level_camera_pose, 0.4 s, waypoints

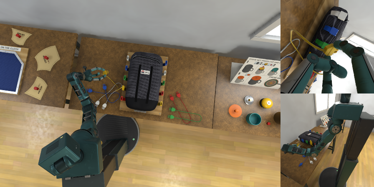R -312 1367 329, 89 37 26, 40 -92 -3, 36, tips 0 30 106, 22 12 157, -21 12 156. Base. Camera 1524, -1 99 12, 100 1 0
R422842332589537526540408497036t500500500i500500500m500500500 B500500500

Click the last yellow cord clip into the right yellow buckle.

R432807326591493542495400493021i481488492m519489492
